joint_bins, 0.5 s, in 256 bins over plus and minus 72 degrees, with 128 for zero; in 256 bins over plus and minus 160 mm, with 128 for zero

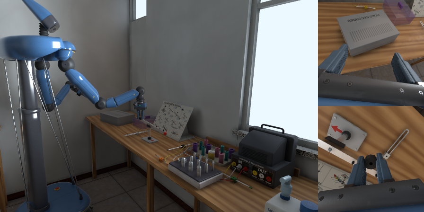R joints 34 32 81 2 -112 -62, 526 -508 179, 3 2 -100, -47 88 1, 25. L joints 21 -2 132 42 -91 141, 503 215 284, 67 -46 -57, -57 -82 0, 94. Torso joints 736. Base. Camera -625 -1665 578, 76 63 -18, 64 -77 1

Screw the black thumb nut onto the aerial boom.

138 149 99 125 135 54 2 128 128 128 128 128 128 255 128 128 128 128
